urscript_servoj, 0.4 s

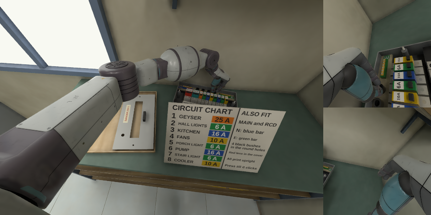R joints 81 112 -41 131 -100 74 -122, 470 -547 408, 0 0 -100, 87 -49 0, 119, tips 21 -14 152, 30 130 154, 6 130 155. L joints 99 -2 -87 56 88 -49 -21, 794 -311 68, 0 0 -100, -27 96 0, 0, tips 21 -46 153, 24 -70 155, 8 -54 93. Torso joints 468. Base. Head 3 52. Camera 198 4 622, 62 3 -79, 5 -100 0
servoj([1.4134, 1.9548, -0.7234, 2.2874, -1.7522, 1.2868, -2.1316]) # right
rq_move(0) # right
set_thumb([0.021, -0.014, 0.152]) # right
set_index([0.030, 0.130, 0.154]) # right
set_middle([0.006, 0.130, 0.155]) # right
servoj([1.7232, -0.0328, -1.5249, 0.9775, 1.5354, -0.8545, -0.3692]) # left
rq_move(255) # left
set_thumb([0.021, -0.046, 0.153]) # left
set_index([0.024, -0.070, 0.155]) # left
set_middle([0.008, -0.054, 0.093]) # left
set_torso([0.468])
set_base([0.000, 0.000, 0.0000])
set_head([0.0513, 0.9030])

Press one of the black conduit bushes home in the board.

servoj([1.4107, 1.9508, -0.7215, 2.2863, -1.7547, 1.2898, -2.1301]) # right
servoj([1.7346, 0.0090, -1.5237, 1.0129, 1.5533, -0.8643, -0.3778]) # left
set_index([0.025, -0.070, 0.155]) # left
set_middle([0.008, -0.055, 0.093]) # left
set_torso([0.469])
set_base([0.000, 0.000, 0.0001])
